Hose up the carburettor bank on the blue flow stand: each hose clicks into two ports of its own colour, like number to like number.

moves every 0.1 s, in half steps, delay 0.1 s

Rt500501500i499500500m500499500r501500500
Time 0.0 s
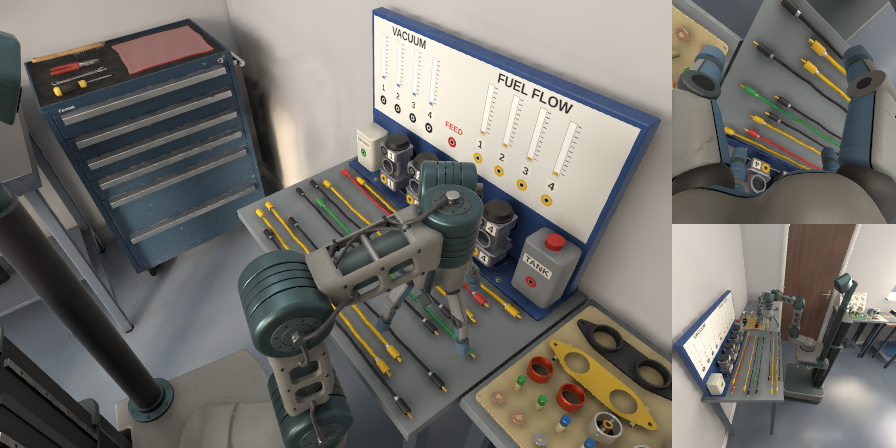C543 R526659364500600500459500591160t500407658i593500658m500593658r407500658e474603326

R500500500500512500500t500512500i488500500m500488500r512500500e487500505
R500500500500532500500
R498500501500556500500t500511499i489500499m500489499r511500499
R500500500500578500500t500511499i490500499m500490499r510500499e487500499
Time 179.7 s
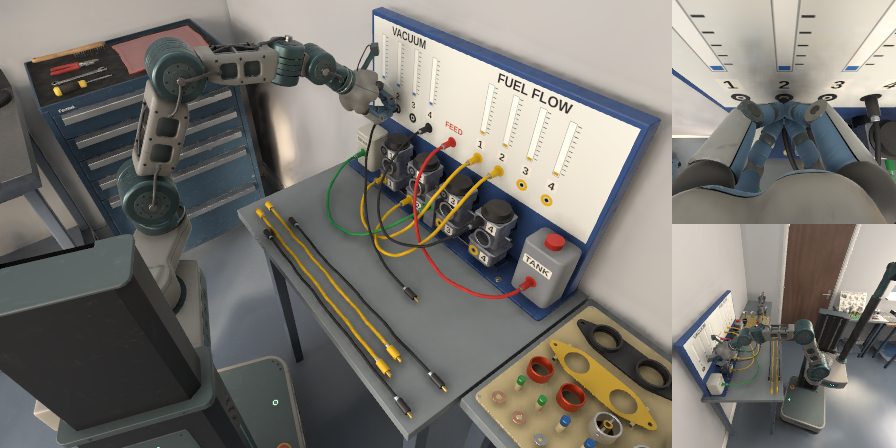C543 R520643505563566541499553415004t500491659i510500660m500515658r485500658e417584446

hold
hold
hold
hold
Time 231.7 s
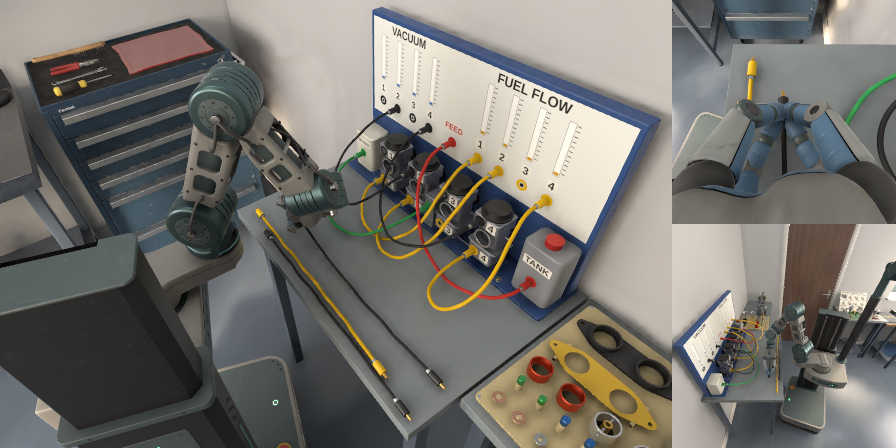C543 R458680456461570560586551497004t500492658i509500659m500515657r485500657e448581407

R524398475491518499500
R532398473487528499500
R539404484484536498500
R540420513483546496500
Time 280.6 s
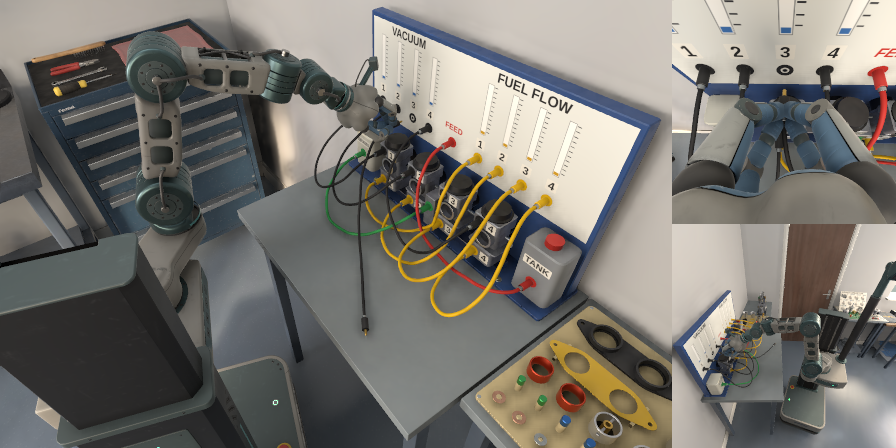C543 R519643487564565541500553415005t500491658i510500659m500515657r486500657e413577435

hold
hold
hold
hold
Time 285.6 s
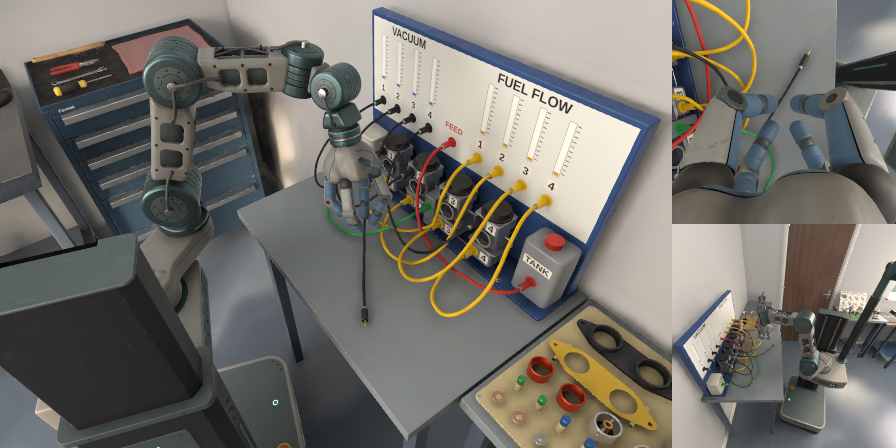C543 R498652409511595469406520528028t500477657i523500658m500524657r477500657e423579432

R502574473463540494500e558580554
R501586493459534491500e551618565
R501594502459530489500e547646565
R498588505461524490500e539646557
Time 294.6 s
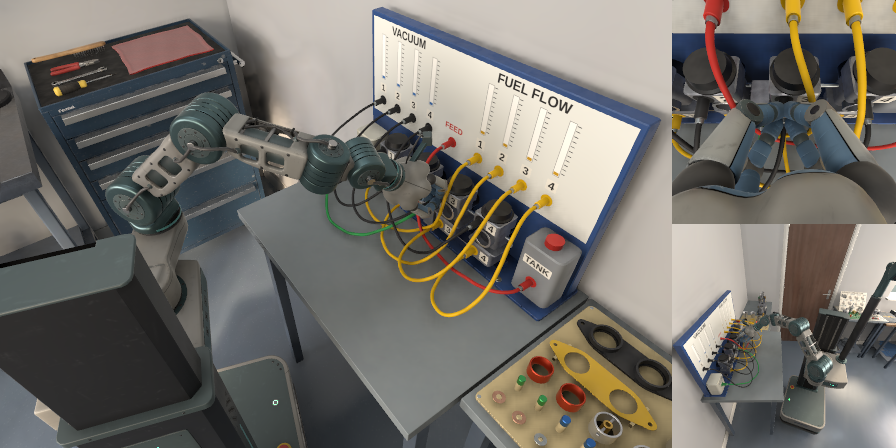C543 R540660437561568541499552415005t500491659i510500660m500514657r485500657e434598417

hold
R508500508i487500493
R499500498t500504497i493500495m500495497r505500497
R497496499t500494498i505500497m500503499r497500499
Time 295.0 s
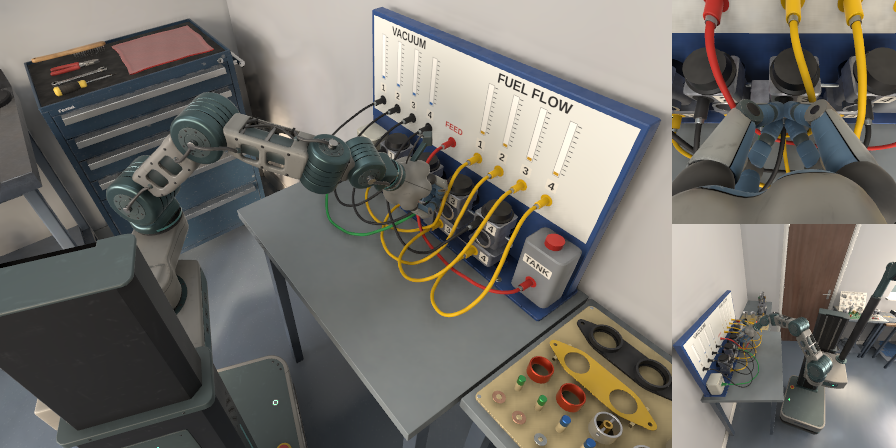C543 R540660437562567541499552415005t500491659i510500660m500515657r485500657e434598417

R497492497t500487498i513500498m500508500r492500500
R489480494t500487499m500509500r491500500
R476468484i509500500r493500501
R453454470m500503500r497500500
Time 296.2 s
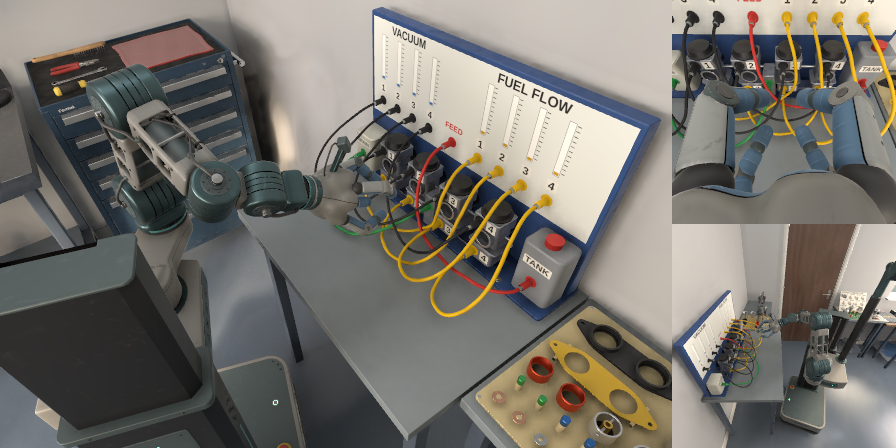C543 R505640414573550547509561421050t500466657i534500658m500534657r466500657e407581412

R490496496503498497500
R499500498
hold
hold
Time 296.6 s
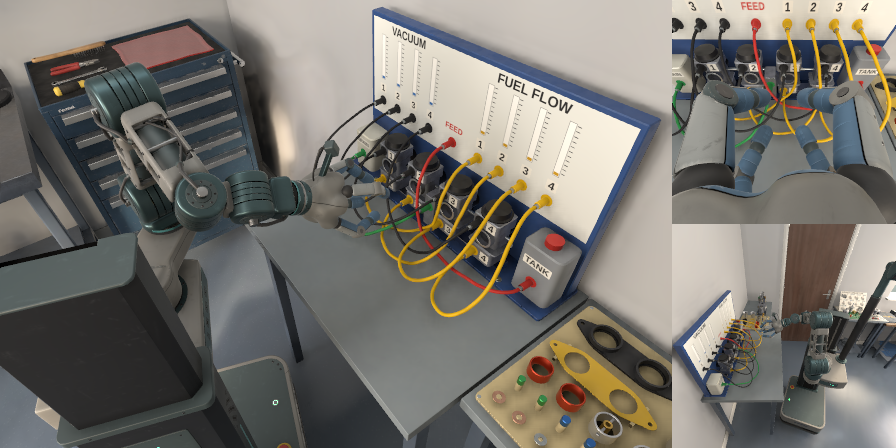C543 R503639413574547548511562422050t500465657i534500658m500535657r466500657e407580411

hold
hold
hold
hold
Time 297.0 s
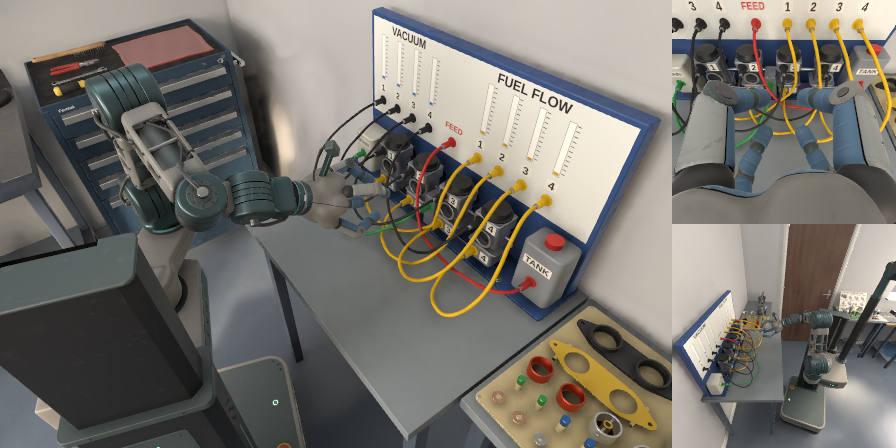C543 R503639413574547548511562422050t500465657i534500658m500535657r466500657e407580411

hold
hold
hold
hold
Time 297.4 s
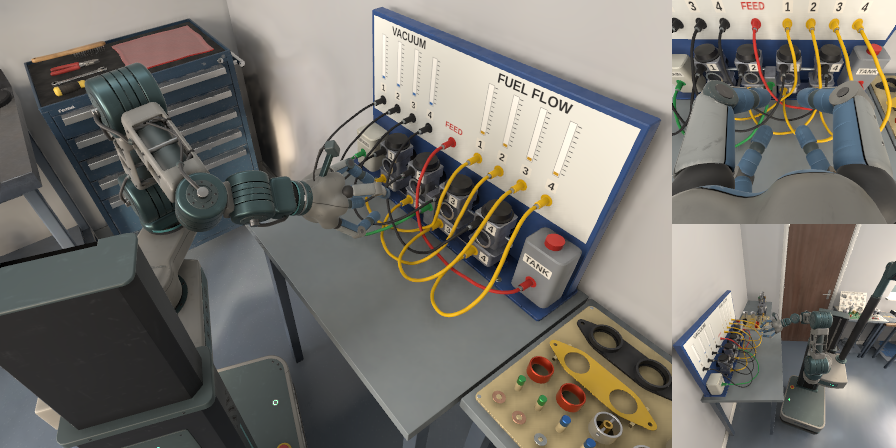C543 R503639413574547548511562422050t500465657i534500658m500535657r466500657e407580411

done
